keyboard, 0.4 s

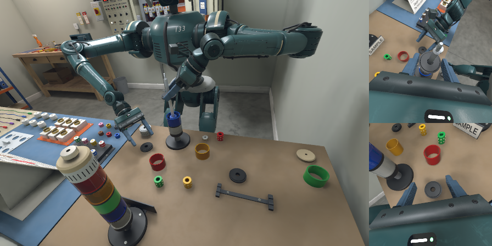R -231 439 513, 51 66 -54, -73 1 -68, 74. L -90 263 539, -74 67 5, 6 0 100, 55. Base. Camera 500, -8 60 80, 99 13 0

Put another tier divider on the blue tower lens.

L> d1 f65 x4
